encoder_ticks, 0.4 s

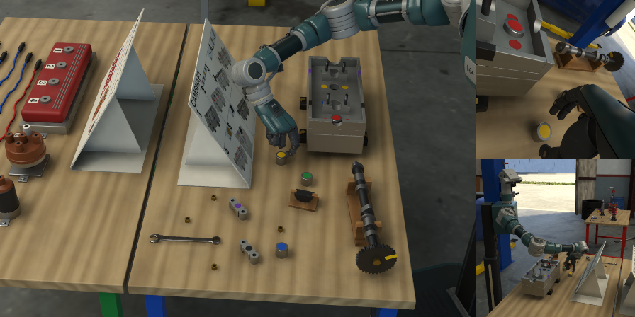R joints 59 44 -69 72 106 -88 -102, 512 -201 58, 0 -1 -100, -55 84 -1, 46, tips 15 16 124, 24 77 125, 6 77 125, -10 41 66, -22 39 60. Torso joints 753. Base. Camera 1044 1259 1308, -21 -74 -64, -96 27 0
2718,2554,1267,2864,3251,1041,891,46,15,16,124,24,77,125,6,77,125,-10,41,66,-22,39,60,753,0,0,2048

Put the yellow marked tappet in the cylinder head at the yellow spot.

2694,2537,1264,2832,3237,1061,862,46,15,17,124,24,76,125,6,78,125,-10,41,65,-21,39,60,753,0,0,2048
